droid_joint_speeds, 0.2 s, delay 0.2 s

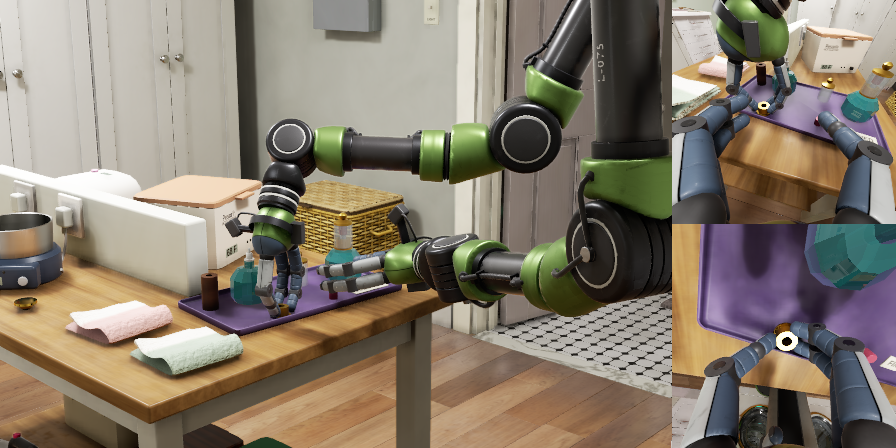R joints -14 19 73 37 -82 103, 568 -40 25, -1 -4 -100, -3 -100 4, 14, tips 0 -15 145, 12 15 146, -12 17 147. L joints -43 -16 94 103 -8 -6, 469 -64 84, 95 -17 -24, -18 -98 0, 77, tips 0 47 145, 12 -46 147, -12 -46 147. Torso joints 573. Base. Camera -58 1262 532, 37 -89 -26, -93 -37 -1

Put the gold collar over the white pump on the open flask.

[0.02, 0.01, 0.25, 0.02, -0.28, 0.00, 1.00, 0.000, 0.000, 0.000, 0.000, 0.000, 0.000, 0.000, 0.000, 0.000, 0.17, 0.20, -0.25, 0.01, -0.17, -0.05, 0.38, 0.000, 0.000, 0.000, 0.000, 0.000, 0.000, 0.000, 0.000, 0.000, 0.000, 0.000, 0.000, 0.00]
